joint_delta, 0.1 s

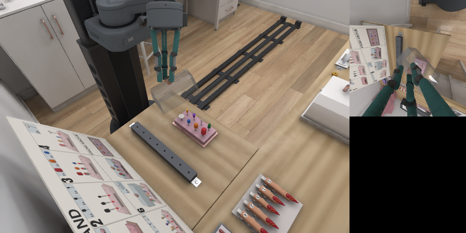R joints -59 90 5 137 -50 16 -44, 432 -97 174, 31 -38 -87, -70 52 -48, 26. Torso joints 712. Base. Camera 805 -410 577, -46 42 -78, 71 70 -4

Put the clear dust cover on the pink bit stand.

R544476485507646485484492
